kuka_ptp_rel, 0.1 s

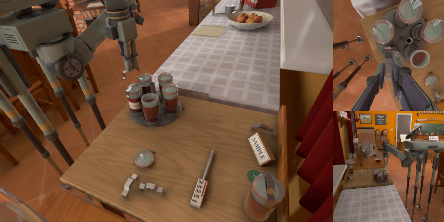R joints -77 109 50 125 -130 -108 48, 511 34 205, 0 -1 -100, 94 -33 0, 13. Torso joints 541. Base. Camera 888 -457 504, -34 67 -66, 91 40 -7

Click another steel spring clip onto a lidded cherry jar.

PTP_REL {A1 -3.42, A2 0.07, A3 1.92, A4 0.06, A5 1.37, A6 1.26, A7 4.82}
GRIP(0.1)
